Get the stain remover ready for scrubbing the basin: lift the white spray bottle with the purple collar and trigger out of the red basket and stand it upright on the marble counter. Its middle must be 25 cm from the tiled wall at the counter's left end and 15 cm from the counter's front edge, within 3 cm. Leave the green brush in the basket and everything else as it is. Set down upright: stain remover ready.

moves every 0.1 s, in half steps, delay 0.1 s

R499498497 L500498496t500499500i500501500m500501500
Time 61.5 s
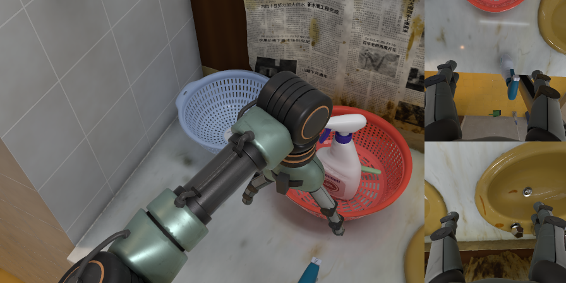C550 R675696301500600500413500549126t500425646i512574647m488574647e638663235 L512677354500600500587500451126t500575645i512426647m488426647e457633299

L504496505502504497500t500491500i500509500m500509500
L509494517506510494500t500488500i500512500m500512500
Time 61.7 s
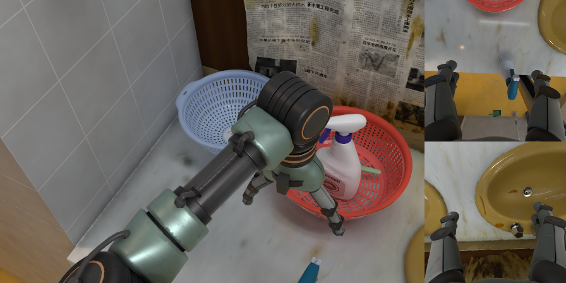C550 R675696301500600500413500549126t500425646i512574647m488574647e638663235 L512677354500600500587500451126t500574646i512427647m488427647e457633299

L514492532509516489500t500489500i500511500m500511500
R502500497 L521490543512520484500t500492500i500511500m500511500
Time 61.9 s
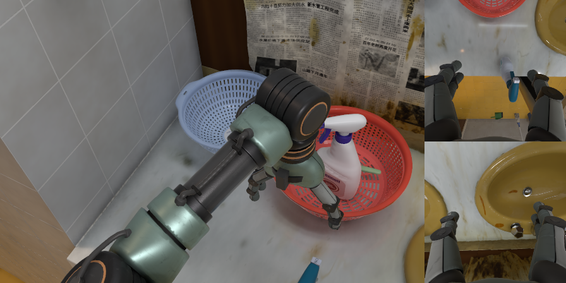C550 R675696301500600500413500549126t500425646i512574647m488574647e638663235 L513676357503600502585498447112t500565646i512436647m488436647e458634299

L524490549513524482500t500493500i500511500m500511500
L524490552513526482500t500494500i500511500m500511500
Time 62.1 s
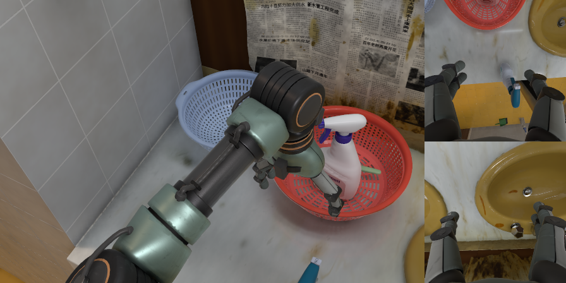C550 R675696301500600500413500549126t500425646i512574647m488574647e638663235 L516675363510599506580496440101t500561646i512442647m488442647e459634300

L525490555514528481500t500494500i500511500m500511500
L525492555514528481500t500494500i500511500m500511500
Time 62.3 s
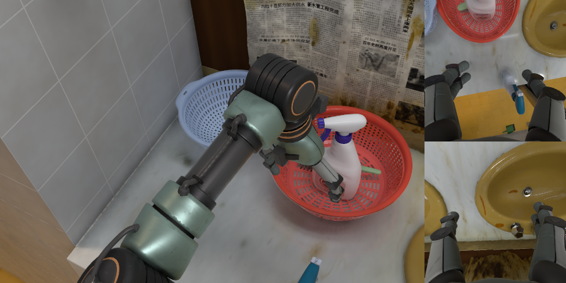C550 R675696301500600500413500549126t500425646i512574647m488574647e638663235 L519675369518598509573493432090t500557646i512449647m488449647e461636301

L525492555514526481500t500493500i500511500m500511500
L527492556514526481500t500492500i500511500m500511500
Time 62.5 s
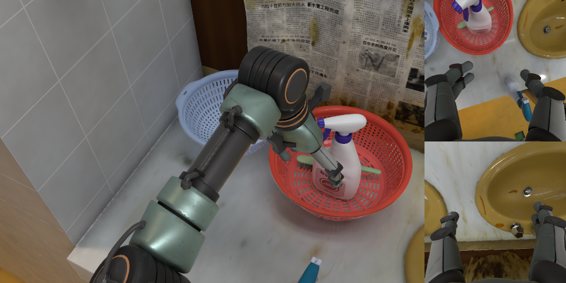C550 R675696301500600500413500549126t500425646i512574647m488574647e638663235 L523674377529595512562491422078t500552646i512457647m488457647e466639304

L525494555514526481500t500491500i500505500m500505500
L525496555514526481500t500491500i500505500m500505500
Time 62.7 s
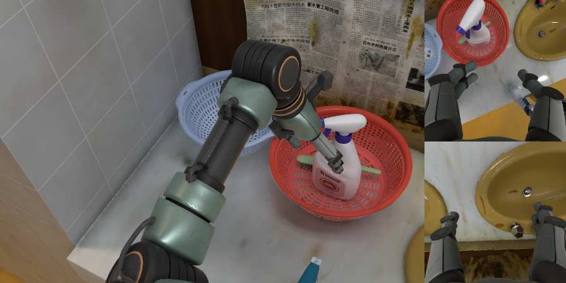C550 R675696301500600500413500549126t500425646i512574647m488574647e638663235 L525673382535593513556491418069t500548646i512462647m488462647e468640305

L527496556516526482500t500491500
L525498555516526482500t500500499i500502500m500502500
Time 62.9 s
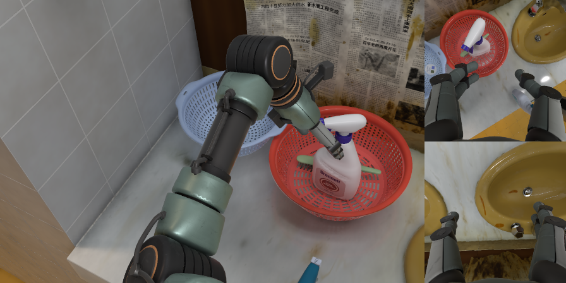C550 R675696301500600500413500549126t500425646i512574647m488574647e638663235 L528673389543589514547491412062t500543646i512463647m488463647e473641308

L525500555514528481500t500495499i500507499m500507499
L527502556514528481500i500501500m500501500
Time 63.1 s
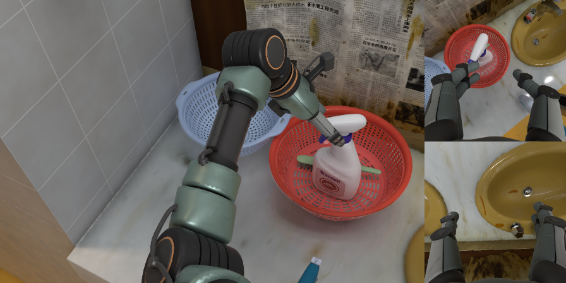C550 R675696301500600500413500549126t500425646i512574647m488574647e638663235 L530673395551585514537493407059t500541646i512465647m488465647e478642311

L524504552515524483500t500493499i500504499m500504499
L520506545514520485500t500498500i500497500m500497500
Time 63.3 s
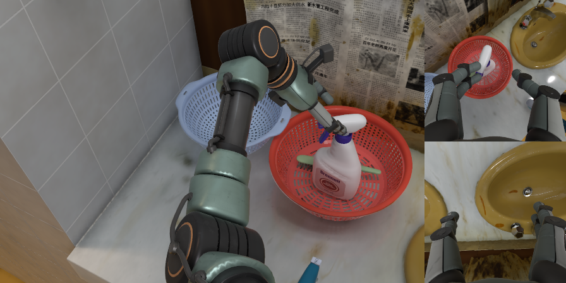C550 R675696301500600500413500549126t500425646i512574647m488574647e638663235 L534674402558580512526495404053t500538645i512467647m488467647e485641316

L514508532509516489500
L511506521507512492500
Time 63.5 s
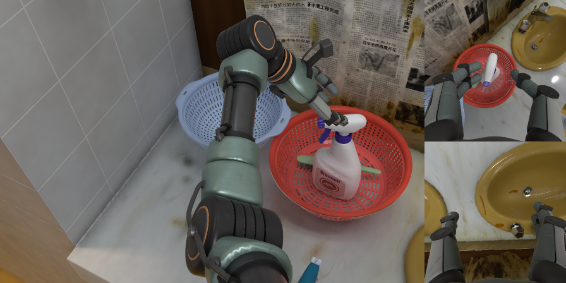C550 R675696301500600500413500549126t500425646i512574647m488574647e638663235 L536675407564576510518498402053t500536645i512466646m488466646e493637321

L508502510505506496500i500499500m500499500
hold
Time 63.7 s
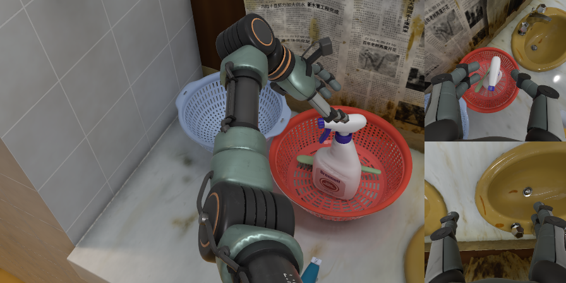C550 R675696301500600500413500549126t500425646i512574647m488574647e638663235 L537676409566575510515500401054t500536645i512465646m488465646e495635323

hold
hold
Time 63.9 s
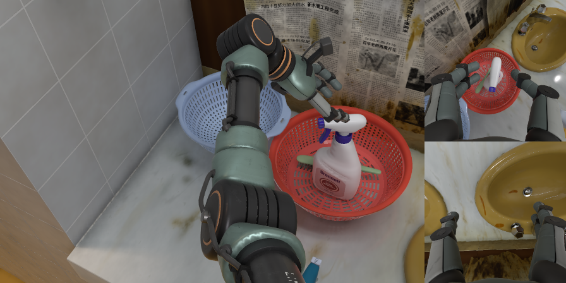C550 R675696301500600500413500549126t500425646i512574647m488574647e638663235 L537676409566574510515500401054t500536645i512465646m488465646e495635323

hold
R501498498
hold
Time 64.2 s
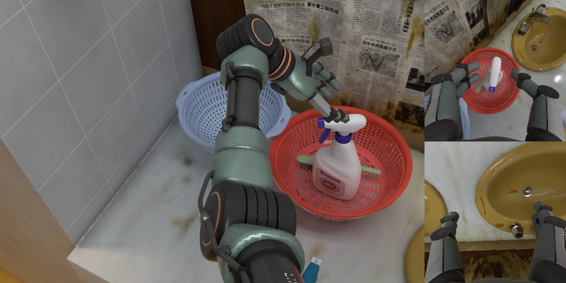C550 R675696301500600500413500549126t500425646i512574647m488574647e638663235 L537676409566575510515500401054t500536645i512465646m488465646e495635323

L501494494
hold
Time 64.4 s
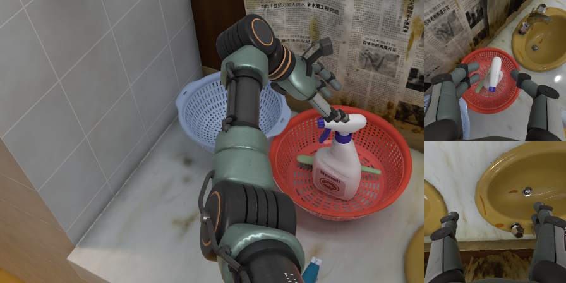C550 R675696301500600500413500549126t500425646i512574647m488574647e638663235 L537676409566575510515500401054t500536645i512465646m488465646e495635323

hold
L501496494
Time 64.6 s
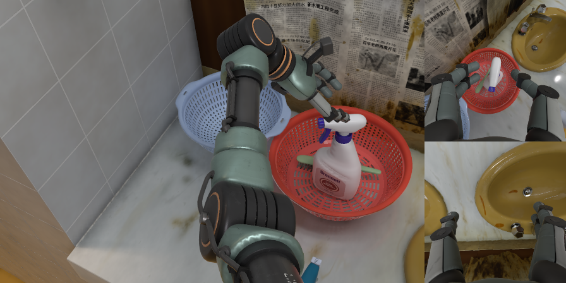C550 R675696301500600500413500549126t500425646i512574647m488574647e638663235 L537675409566575510515500401054t500536645i512465646m488465646e495635323

hold
L500500496t500497500i500503500m500503500
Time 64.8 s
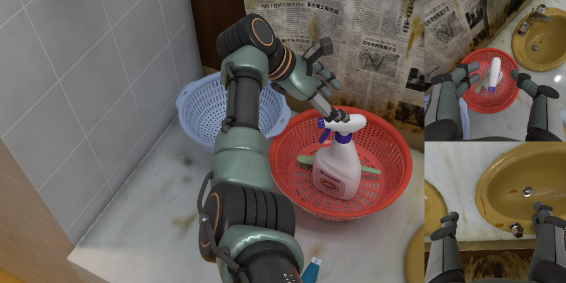C550 R675696301500600500413500549126t500425646i512574647m488574647e638663235 L537675409566575510515500401054t500536645i512465646m488465646e495636323

L504512498t500495500i500505500m500505500
L509526501
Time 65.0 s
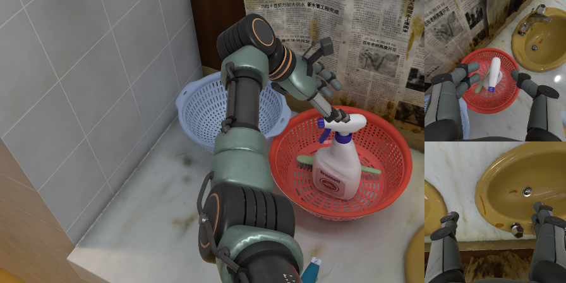C550 R675696301500600500413500549126t500425646i512574647m488574647e638663235 L537676409566575510515500401053t500536645i512466646m488466646e495636323

L513540501501502498500t500495500i500505500m500505500
L514548499t500498500i500501500m500501500
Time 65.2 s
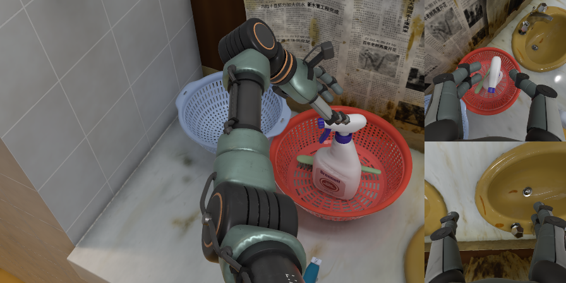C550 R675696301500600500413500549126t500425646i512574647m488574647e638663235 L538680409566574510515500401046t500532645i512469647m488469647e498635324

L514546497t500492499i500506499m500506499
L509538496t500496500i500505500m500505500
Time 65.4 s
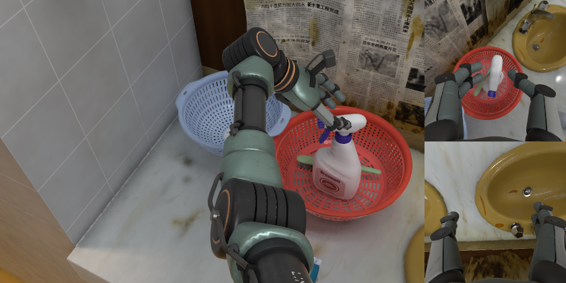C550 R675696301500600500413500549126t500425646i512574647m488574647e638663235 L539684409567574510514500401043t500531645i512471647m488471647e499635324

L505526496t500496500
L503516495t500496501i500504501m500504501
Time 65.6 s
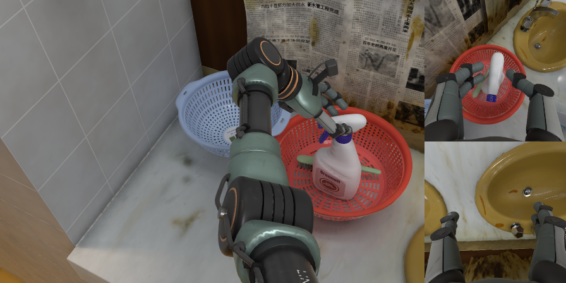C550 R675696301500600500413500549126t500425646i512574647m488574647e638663235 L540689410567574510514500401036t500526645i512474646m488474646e501635324

L500508496i500504500m500504500
Lt500496500i500505500m500505500
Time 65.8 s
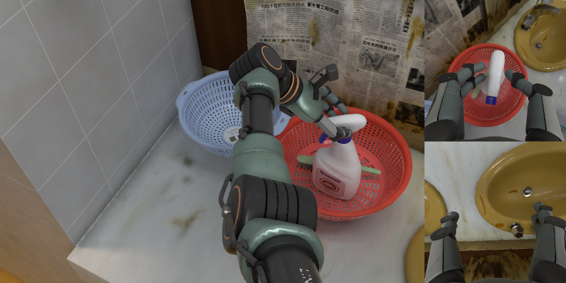C550 R675696301500600500413500549126t500425646i512574647m488574647e638663235 L541691410567574510514500401032t500525645i512476647m488476647e502635325

Lt500495500i500505500m500505500
Lt500495500i500505500m500505500
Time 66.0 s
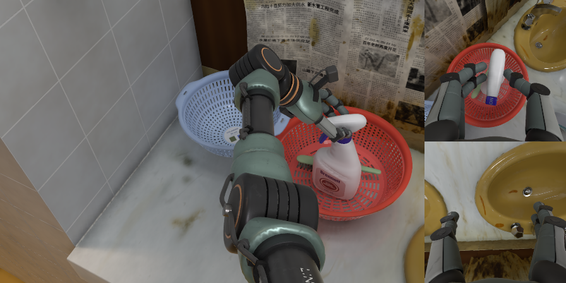C550 R675696301500600500413500549126t500425646i512574647m488574647e638663235 L541692410567574510514500401027t500523646i512478647m488478647e502635325

Lt500495500i500505500m500505500
Lt500501500i500501500m500505500
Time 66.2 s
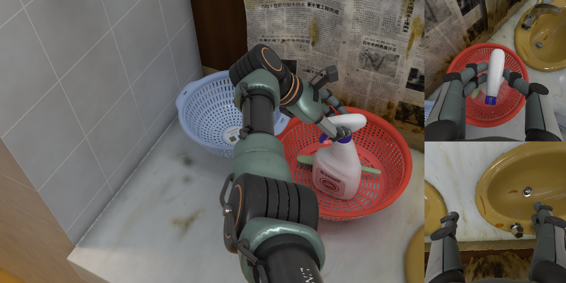C550 R675696301500600500413500549126t500425646i512574647m488574647e638663235 L541692410567574510514500401022t500520646i512481647m488481647e502635325

Lt500490496i500507497m500507497
L500494496t500480491i500514494m500514494
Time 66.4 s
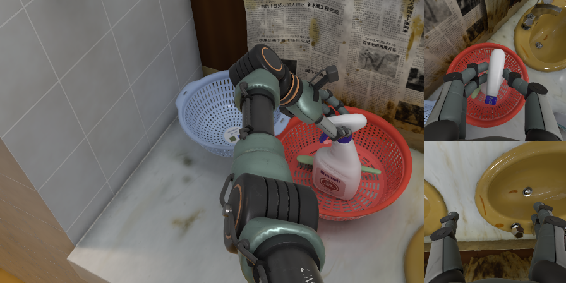C550 R675696301500600500413500549126t500425646i512574647m488574647e638663235 L541692410567574510514500401022t500521646i512482647m488482647e502635325

L500484496t500472486i500520491m500519491
L500470496i500519492
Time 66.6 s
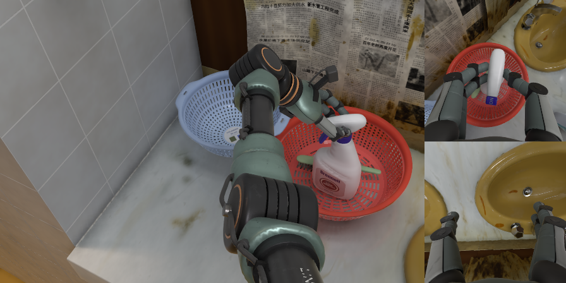C550 R675696301500600500413500549126t500425646i512574647m488574647e638663235 L541692410566574510514500401019t500519645i512483646m488483646e502635325

L499452495
L496434491
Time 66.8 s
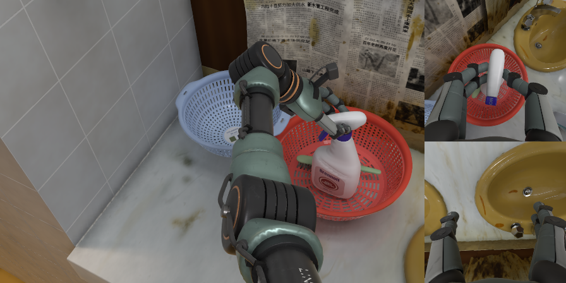C550 R675696301500600500413500549126t500425646i512574647m488574647e638663235 L541690410566574510514500401018t500518645i512483646m488484646e501635324

L493420489
L488416488
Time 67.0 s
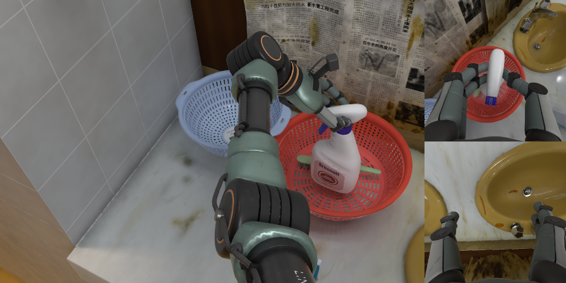C550 R675696301500600500413500549126t500425646i512574647m488574647e638663235 L540683410566574510514500401018t500518645i512483646m488483646e499636323

L482418487
L474426484
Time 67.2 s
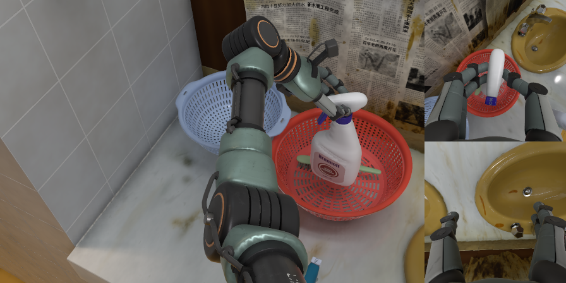C550 R675696301500600500413500549126t500425646i512574647m488574647e638663235 L539675409566574510515500401018t500518645i512483646m488483646e495636323

L471442482
L473458483
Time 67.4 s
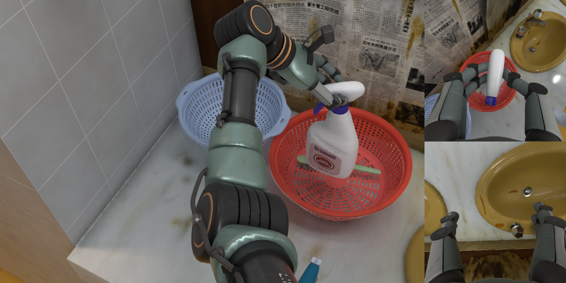C550 R675696301500600500413500549126t500425646i512574647m488574647e638663235 L536667408566574510515500401018t500518645i512483646m488483646e492635322

L484476488
hold
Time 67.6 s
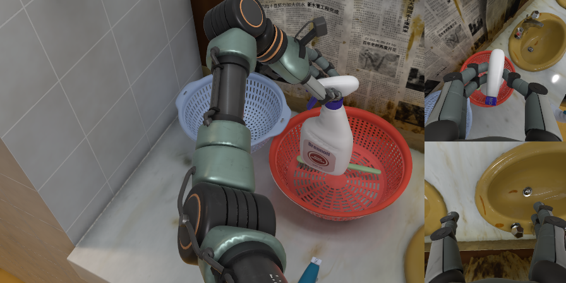C550 R675696301500600500413500549126t500425646i512574647m488574647e638663235 L533662406566574510515500401018t500518645i512483646m488483646e488634322

hold
hold
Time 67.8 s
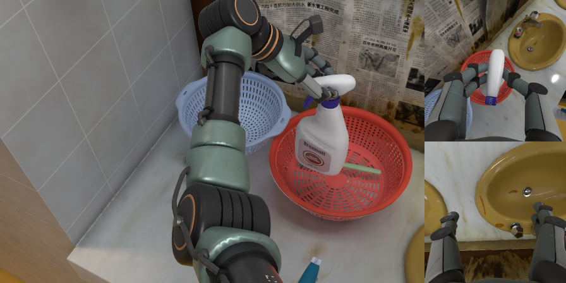C550 R675696301500600500413500549126t500425646i512574647m488574647e638663235 L532662406566574510515500401018t500518645i512483646m488484646e488634322

hold
hold
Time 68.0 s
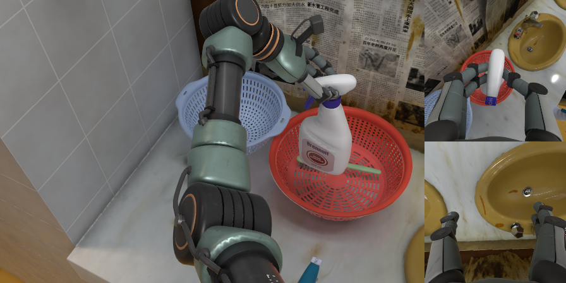C550 R675696301500600500413500549126t500425646i512574647m488574647e638663235 L532662406566574510514500401018t500518645i512483646m488483646e488634322

hold
hold
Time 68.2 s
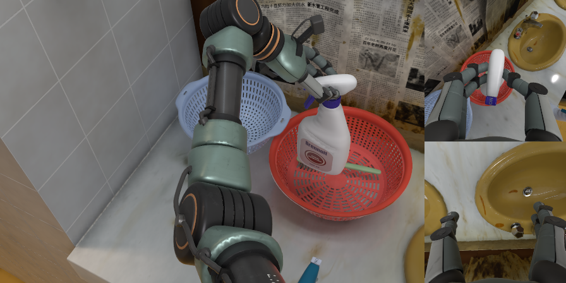C550 R675696301500600500413500549126t500425646i512574647m488574647e638663235 L532662406567574510514500401018t500518645i512483646m488483646e488634322

hold
L481494486
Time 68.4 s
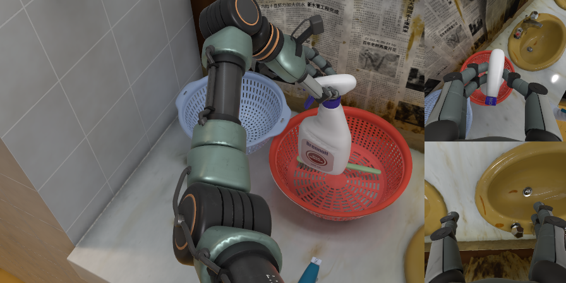C550 R675696301500600500413500549126t500425646i512574647m488574647e638663235 L532662406567574510514500401018t500518645i512483646m488483646e488634322

L456494476500502500500
L432494466
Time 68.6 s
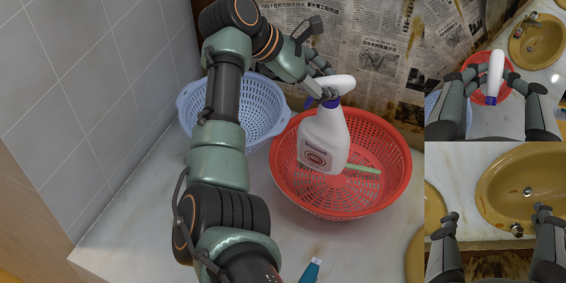C550 R675696301500600500413500549126t500425646i512574647m488574647e638663235 L530662405567574510514500401018t500518645i512483646m488483646e483633320

L420494459500504500500
L412496456500504500500
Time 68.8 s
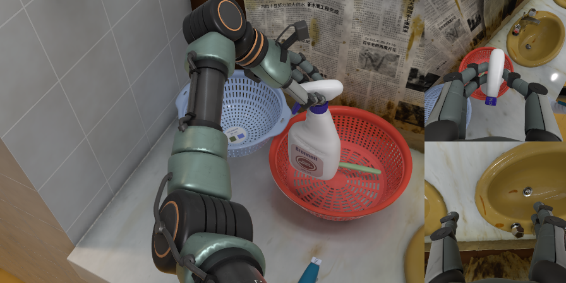C550 R675696301500600500413500549126t500425646i512574647m488574647e638663235 L524662402567574509514500401018t500518645i512483646m488483646e480633318

L412498456500504500500
L413500454500504500500
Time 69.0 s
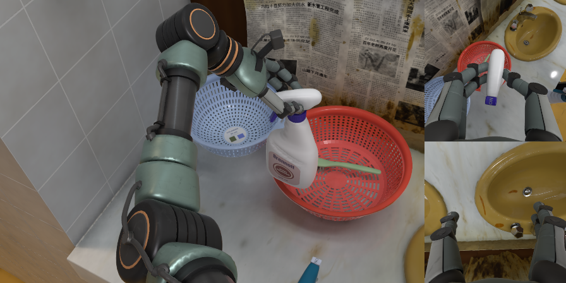C550 R675696301500600500413500549126t500425646i512574647m488574647e638663235 L514662398567574508512500401018t500518645i512483646m488483646e471631314

L410502455500504500500
L410506455500506500500
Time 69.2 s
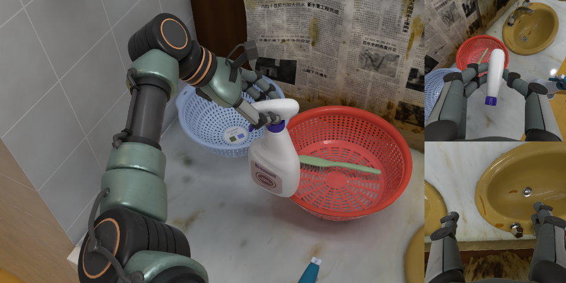C550 R675696301500600500413500549126t500425646i512574647m488574647e639663235 L502662392567574507510500401018t500518645i512483646m488483646e459624307

L407510453
L411516453500504500500
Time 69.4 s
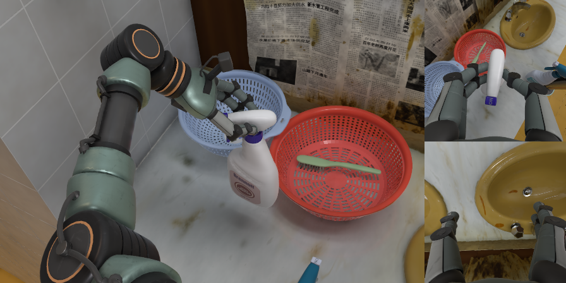C550 R675696301500600500413500549126t500425646i512574647m488574647e639663235 L494663389567574506509500400018t500518645i512483646m488483646e456622305

L415524455500504500500
L421536457500504500500
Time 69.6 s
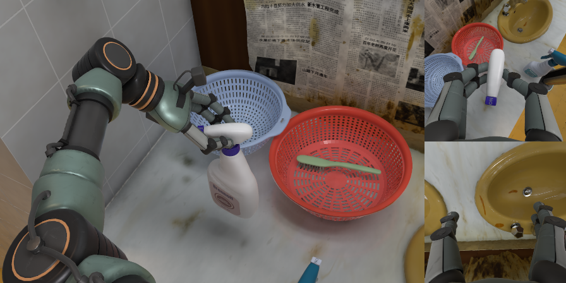C550 R675696301500600500413500549126t500425646i512574647m488574647e639663235 L484666384567574505507500400018t500518645i512483646m488483646e451615302

L428544461500504500500
L438556467500504500500
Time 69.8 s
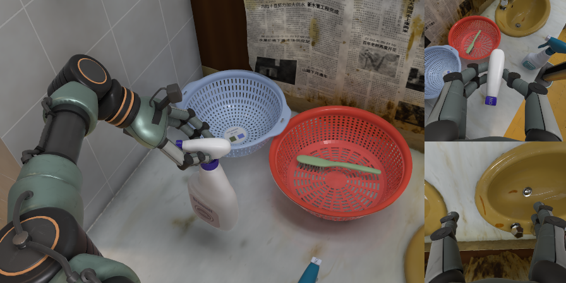C550 R675696301500600500413500549126t500425646i512574647m488574647e639663235 L473671379567574504506501400018t500518645i512483646m488483646e448613299

L453566474
L472564481
